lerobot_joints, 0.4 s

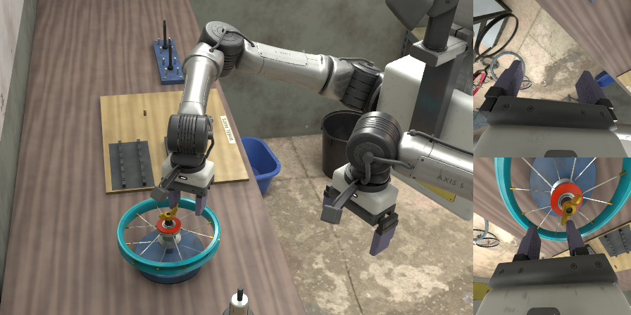R joints 111 36 -109 87 -73 85 15, 587 -217 995, 1 0 -100, 53 -85 1, 46. L joints 122 32 -98 94 118 -97 62, 500 135 1140, 0 0 -100, 0 -100 0, 94. Torso joints 223. Base. Camera 1156 561 1830, -54 -60 -60, -77 64 5
{"right_j1.pos": 111.3, "right_j2.pos": 36.3, "right_j3.pos": -109.3, "right_j4.pos": 86.7, "right_j5.pos": -72.9, "right_j6.pos": 84.8, "right_j7.pos": 14.8, "right_grip.pos": 49, "left_j1.pos": 122.4, "left_j2.pos": 31.9, "left_j3.pos": -98.1, "left_j4.pos": 94.0, "left_j5.pos": 118.0, "left_j6.pos": -97.4, "left_j7.pos": 62.0, "left_grip.pos": 100, "t1.pos": 222.6, "forward.pos": 0.0, "left.pos": 0.0, "turn_left.pos": 0.0}

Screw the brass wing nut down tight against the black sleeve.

{"right_j1.pos": 109.2, "right_j2.pos": 30.2, "right_j3.pos": -107.6, "right_j4.pos": 79.7, "right_j5.pos": -72.8, "right_j6.pos": 85.7, "right_j7.pos": 5.7, "right_grip.pos": 49, "left_j1.pos": 122.4, "left_j2.pos": 31.9, "left_j3.pos": -98.1, "left_j4.pos": 93.9, "left_j5.pos": 118.0, "left_j6.pos": -97.4, "left_j7.pos": 61.8, "left_grip.pos": 100, "t1.pos": 222.6, "forward.pos": -0.1, "left.pos": 0.0, "turn_left.pos": 0.0}
